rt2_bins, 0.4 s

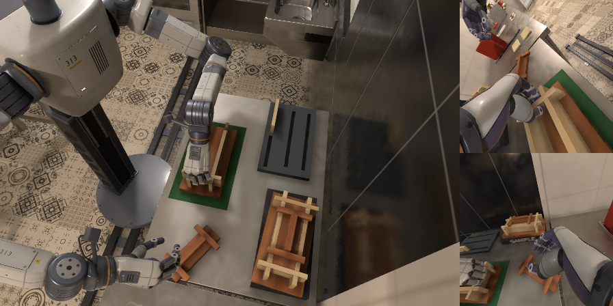R 590 -306 194, 0 77 -64, 100 0 0, 27, tips 15 25 124, 21 68 125, 4 68 125, -12 68 121, -28 70 109. L 510 -53 66, 12 7 -99, -23 97 4, 7, tips 15 -34 124, 21 -56 125, 4 -55 125, -13 -55 122, -27 -52 109. Base. Camera 812 -410 945, -25 46 -85, 88 48 1

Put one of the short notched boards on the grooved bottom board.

0 128 128 128 128 128 128 181 128 128 128 128 128 128 128 128 128 128 128 128 128 128 128 128 128 129 128 128 128 197 128 148 133 129 114 131 127 115 131 128 120 127 128 119 128 128 128 128
